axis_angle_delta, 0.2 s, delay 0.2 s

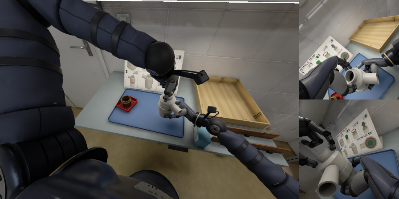R 434 104 122, -41 88 -24, 90 43 0, 61, tips 15 8 125, 24 83 125, 6 84 125, -10 42 56, -22 42 50. L 431 107 232, -1 1 -100, -100 2 1, 46, tips 15 -16 124, 24 -78 125, 7 -77 126, -10 -40 66, -22 -39 59. Camera 121 38 535, 60 31 -74, 46 -89 0

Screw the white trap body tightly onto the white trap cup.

right position: 0.0 -0.1 0.0; gripper: 4.6; thumb: 0.3 3.7 -0.7; index: -0.1 -1.9 -0.2; middle: 0.0 -1.7 -0.3; ring: 0.0 -0.1 0.0; little: 0.0 0.0 0.0
left position: 0.1 -0.1 0.0; rotation: 0.02 0.00 1.00 48.4; gripper: 4.6; thumb: -0.1 0.0 0.0; index: 0.0 0.0 0.0; middle: 0.0 0.0 0.0; ring: 0.0 0.0 0.0; little: 0.0 0.0 0.0
